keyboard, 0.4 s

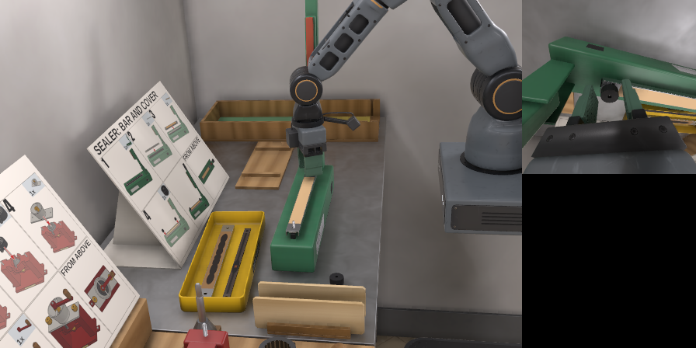R 65 606 1327, 1 100 0, 21 0 -98, 40. Base. Camera 1559, -3 42 91, 100 8 0

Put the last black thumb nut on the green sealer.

> d2 r17 s19 q4 z6
